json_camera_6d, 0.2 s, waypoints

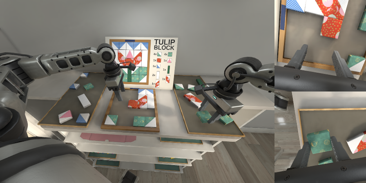R 288 96 410, 0 74 67, -15 -66 73, 48. L -80 12 502, 17 74 65, -8 67 -74, 58. Base. Head 29 42. Camera 412, 0 -74 -67
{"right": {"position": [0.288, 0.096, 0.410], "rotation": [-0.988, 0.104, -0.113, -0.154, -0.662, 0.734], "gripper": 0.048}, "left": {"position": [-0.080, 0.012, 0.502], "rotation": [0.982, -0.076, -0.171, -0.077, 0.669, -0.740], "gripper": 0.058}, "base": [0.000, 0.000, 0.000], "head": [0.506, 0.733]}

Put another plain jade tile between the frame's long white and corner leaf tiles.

{"right": {"position": [0.248, 0.089, 0.414], "rotation": [-0.925, 0.255, -0.282, -0.380, -0.620, 0.687], "gripper": 0.036}, "left": {"position": [-0.136, -0.005, 0.515], "rotation": [0.986, -0.039, -0.161, -0.094, 0.665, -0.741], "gripper": 0.058}, "base": [0.000, 0.000, 0.000], "head": [0.505, 0.733]}
